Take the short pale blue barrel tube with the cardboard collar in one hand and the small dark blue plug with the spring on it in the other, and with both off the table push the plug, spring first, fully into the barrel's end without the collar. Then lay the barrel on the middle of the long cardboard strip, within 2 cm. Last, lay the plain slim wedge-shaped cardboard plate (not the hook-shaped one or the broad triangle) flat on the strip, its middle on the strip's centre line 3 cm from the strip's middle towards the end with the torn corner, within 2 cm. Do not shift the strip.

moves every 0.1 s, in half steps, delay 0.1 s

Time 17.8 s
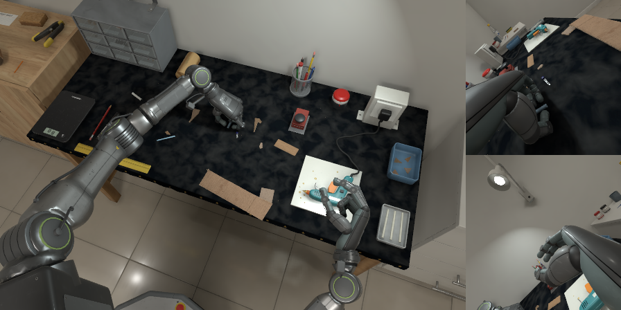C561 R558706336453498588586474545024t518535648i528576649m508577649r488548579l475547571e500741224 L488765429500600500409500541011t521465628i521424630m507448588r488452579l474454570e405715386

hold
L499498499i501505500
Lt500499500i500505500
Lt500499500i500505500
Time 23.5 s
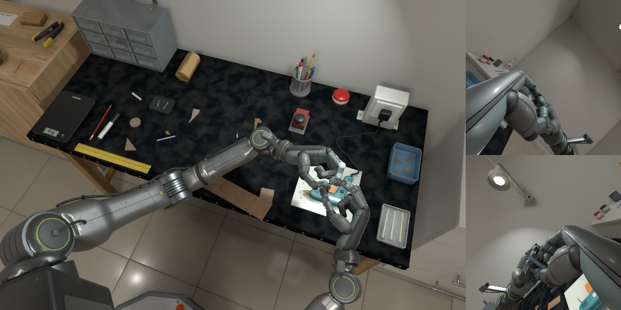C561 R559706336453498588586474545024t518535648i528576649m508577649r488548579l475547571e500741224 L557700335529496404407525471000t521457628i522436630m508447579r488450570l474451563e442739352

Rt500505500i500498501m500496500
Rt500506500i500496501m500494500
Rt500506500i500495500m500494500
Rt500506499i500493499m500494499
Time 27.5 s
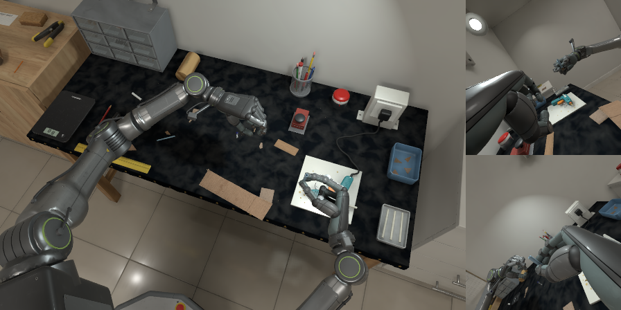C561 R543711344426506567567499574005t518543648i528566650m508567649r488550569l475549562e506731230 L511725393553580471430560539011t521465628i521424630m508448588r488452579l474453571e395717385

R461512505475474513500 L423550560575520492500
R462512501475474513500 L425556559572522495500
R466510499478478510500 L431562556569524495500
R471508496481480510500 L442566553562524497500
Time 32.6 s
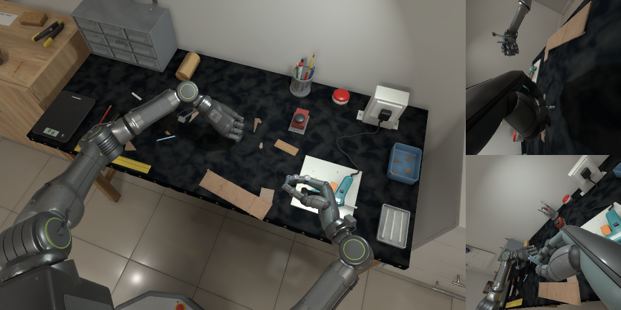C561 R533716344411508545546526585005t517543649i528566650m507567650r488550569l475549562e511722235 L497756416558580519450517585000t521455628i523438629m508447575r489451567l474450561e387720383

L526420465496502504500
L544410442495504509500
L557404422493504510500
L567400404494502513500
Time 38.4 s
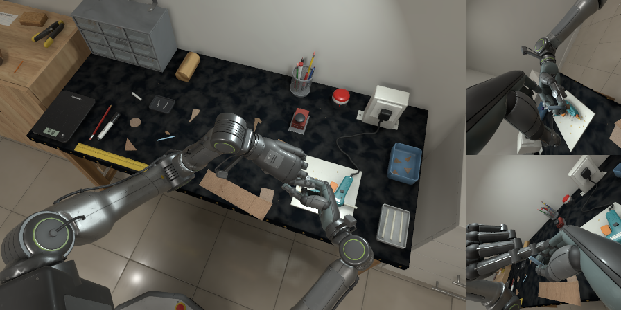C561 R533716344411508545546526585005t517543649i528566649m507567650r488550569l474549563e511722235 L533706348540587529423515563070t518505648i518384650m507448588r488452579l474453571e445727362

R500504494500504521500 L485458481486494504500i500496498
R502508491499506534500l501499501 L488468484472486499500i500495498
R502510491499506540500t502506498r500500501 L488486487460476488500i500495498
R504510490500506543500 L487500491451470480500i500494498
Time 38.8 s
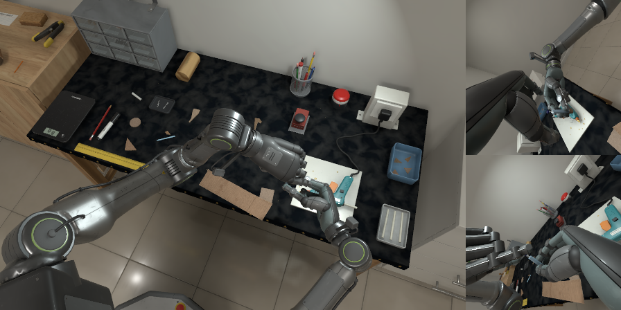C561 R533716344412500547545530584005t517544649i528566650m507567650r488549570l474548564e510723235 L531700345538589525422517560063t518500648i518389651m507448588r488452579l474453571e447723365

R507512490498506544500 L495508493454468483500t500495501i500495499m500500499r500500499l501500499
R508512488499506550500 L507512493461470492500t500499500i500491498m500500501r500499500l501500500
R513516485499508555500 L528512490472476513500t500501500i500495498m500500501r500500501
R519522482498508562500 L546512488480484531500i500500499r500500501l500500501
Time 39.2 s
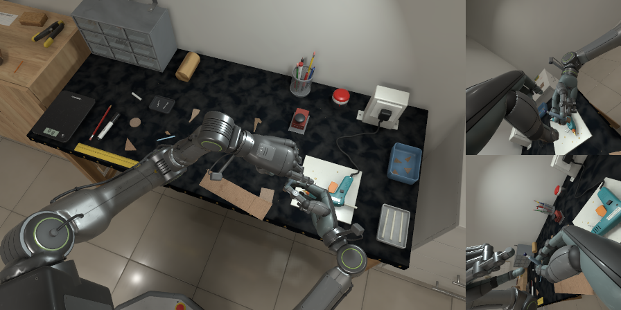C561 R534717343416480550539541583006t517543648i528566650m507567649r488549571l475548564e509727233 L530701344542590509415536540063t518497649i518385650m507448588r488452578l475453570e439727367

R523526480498508565500 L556512486485488540500
R523526480499508564500 L554514484488486540500i500504500m500500499
R519524482499506555500 L537514485486474522500i500504500
R515516484500504543500 L516514488484460499500t500498500i500501500r500500499
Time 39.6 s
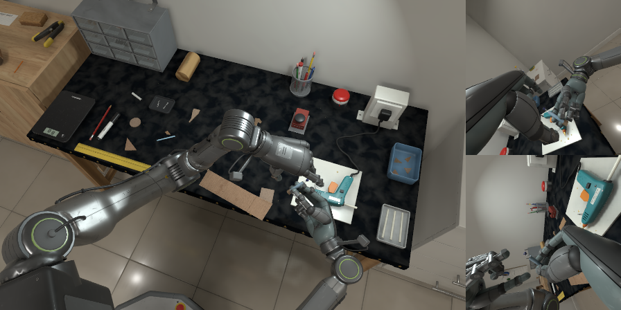C561 R538720341430454554527553581006t517543648i528566650m507567649r488549571l475548564e506731230 L538704342525597502407523529065t518500648i518386650m507448589r488452579l475453571e452724360

R512514487499504534500 L499518489483448480500t500501500
R511512488500504530500 L495522490484442470500t500500499i499500500
R509510490500502524500 L500534492487448470500t500497500i500505500m500500498r500500498l500500498
L507546493491458474500m500500496r500500497l501500497
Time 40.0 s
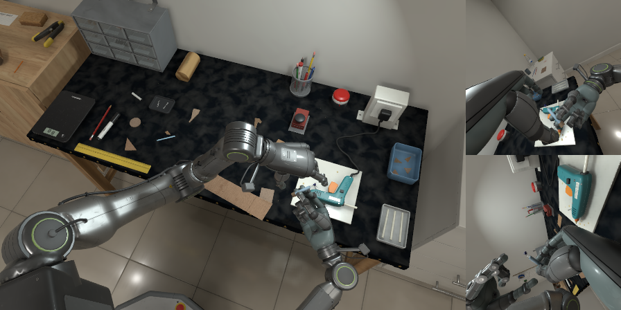C561 R541722339443440555516558580006t517543648i528566650m507567649r488549571l475548564e504734228 L540707340528596499404528504064t518500648i518387649m507448588r488452578l475453571e452731353

R503502494500500508500 L512554495495472482500t500501500i500500499m500500501r500500501l501500500
L517552496i500498500l500500502
L515542498l500500502
L513530498
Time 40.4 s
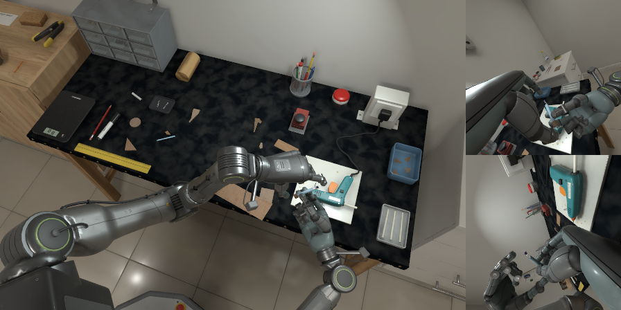C561 R542723338447436555512559580006t517543648i528566650m507567649r488549571l475548564e504735228 L542714340539592501409539484062t518498648i518390649m507448588r488452578l475453570e448743341

R498498496 L507516498
L501506499501500499500
L500502497
hold
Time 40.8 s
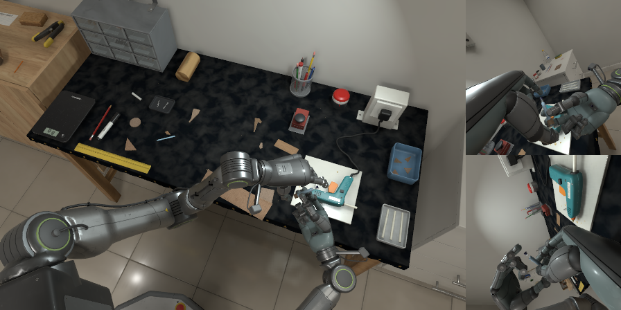C561 R542723338447435555512559580006t517543648i528566650m507567649r488549571l475548564e504735228 L544718340540592502410539484063t518499648i518389649m507448588r488452579l475453571e447745338

hold
hold
hold
L496496499500498500500t500498500i500499500
L494498500t500495500i500503500
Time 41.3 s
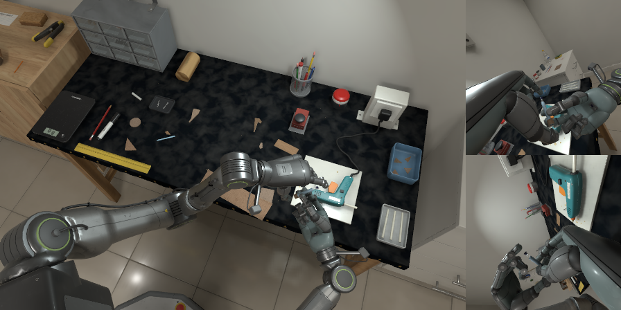C561 R542723338447435555512559580006t517543648i528566650m507567649r488549571l475548564e504735228 L544719340540592502410540484063t518499648i518389649m507448588r488452579l475453571e446746338

L493498499t500494500
L493500499500498500500t500494500i500504500
Lt500495500i500504500
L493500496t500495500i500504500
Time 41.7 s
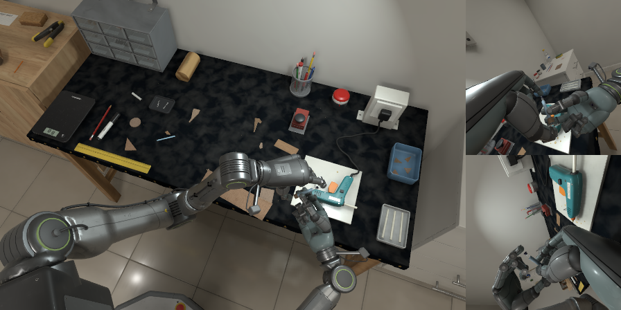C561 R542723338447435555512559580006t517543648i528566650m507567649r488549571l475548564e504735228 L543719340540592502410540483054t518492648i518393649m507448588r488452579l475453571e446746338

Lt500495500i500504500
L493500496t500495500i500504500
Lt500496500i500499500
Lt500496500
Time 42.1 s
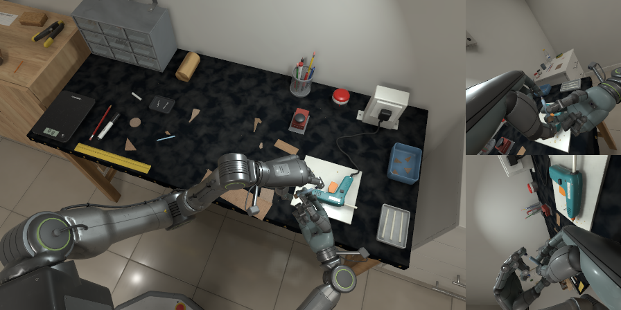C561 R542723338447436555512559580005t517543648i528566650m507567649r488549571l475548564e504735228 L542719340540592502410540482046t518486648i518396649m507448588r488452579l475453571e445747337

Lt500496500
Lt500496500i500499500
Lt500496500
hold
Lt500497500i500504500m500500499
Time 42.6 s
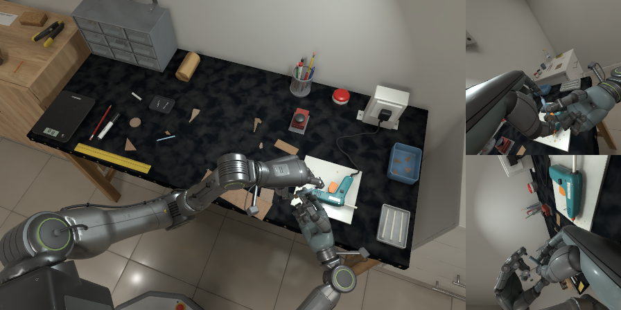C561 R542723338447435555512559580006t518543648i528566650m507567649r488549571l475548564e504735228 L542719340540592502410540482043t518482648i518394649m507448588r488452579l475453571e445747338

Lt501486498i501516500m500500497r500500497l500500498
Lt502473495i502530498m500500496r500500496l501500497
Lt502464491i503537495m500500496
Lt502467491m500500496r500500496l501499497
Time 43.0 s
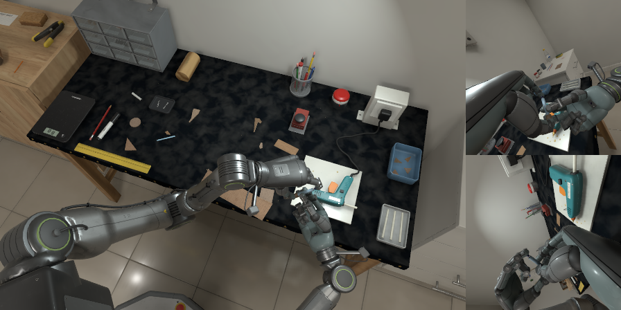C561 R542723338447435555512559580006t518543648i528566650m507567650r488549571l475548564e504735228 L542719340540592502410540482034t519477648i518402650m507448585r488452575l475453569e445747337

Lt502461488i503535492m500500496l501499497
Rt499506498l500500501 Lt503462488i503534491m500500496r500500497l500499497
Lm500500496r500499497l500500497
Lt504463489i503533492m500500496r500499497l500500497
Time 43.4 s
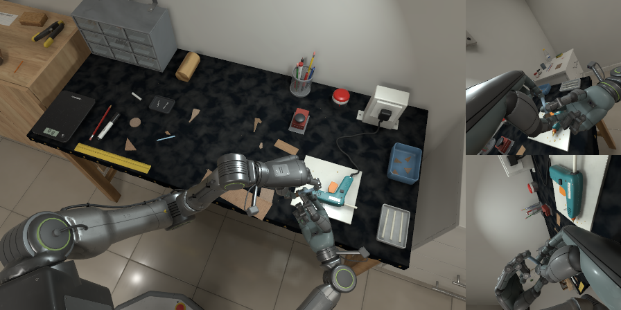C561 R543723338447435555512559580006t519543648i528566650m507567650r488549571l474548565e504735228 L542719340540592502410540482029t518474648i518406649m507448580r489452572l475452565e445747337

Lm500500497r500499497l500499497
Lt503463488m500499497r499499497
Rt499505499i500497499 Lt502465489i503530493r499499498
R498500496t500502500i500499500m500499500 L499494499t502471492i503523495m500499499r499498498l500499499
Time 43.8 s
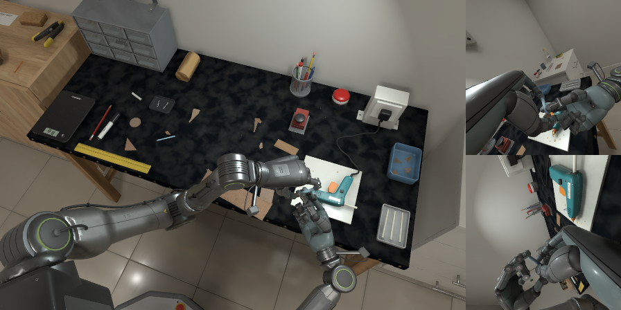C561 R543723338447435555512559580006t519543648i528566650m507567650r488549571l474548565e504735228 L542719340540592502410540482029t519474648i518407649m507447575r488451568l474451562e445747337

R501502493t500499500i500501500m500501500 Lt501476494i502519497
R508508488 L497492497t501479495i501516498r500498499
R513512482i500501500m500501500 L497492497t501481496i501515498
R528510474499502499500t500497500i500504500m500503500r500499502l500500502 L496488496t501483496i501515498
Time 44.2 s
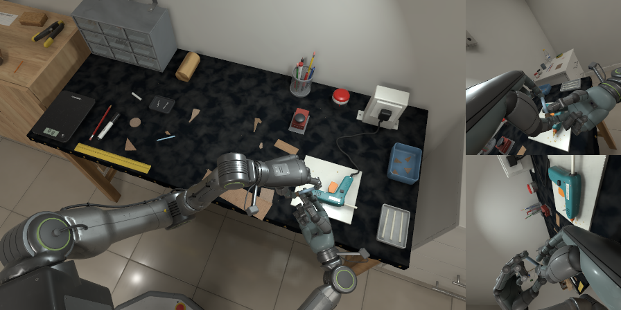C561 R543724338447436555512559580007t519542648i528567650m507568650r488549571l474548565e504735228 L542719340540592502410540482030t518473648i518405649m507447575r488449566l474450561e445747338

R541504467498504496500t499494500i500507500m500506500r500500502 L493484496t501485497i501514498
R557490460497506492500t499492500i500509500m500508500r500500502l500500502 L482482500499498501500t501486497
R568476457497506489500t499491500i500509500m500509500r500500502l500500502 L471482506495494503500t501487498i501514499
R582460450495508485500t500495500r500500502 L453498514491486508500i501513499
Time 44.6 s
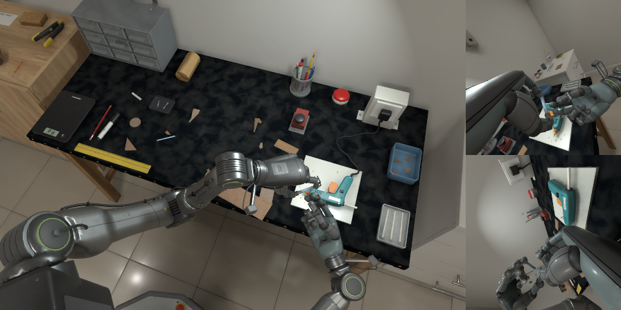C561 R550725333447437557515559579022t518535648i528575650m507575650r488549574l474548567e508734225 L540717340540592502410539482030t518473647i518404649m507447575r488449566l474450561e445746339

R592448448495510482500r500500502l501500502 L436516523487478512500
R600440442493514481500r500500502 L421540531483470519500
R602434441493514481500r500500502 L409556536480464522500t501487497i501512499
R596434441495514482500r500499502l500499501 L393574539477458525500
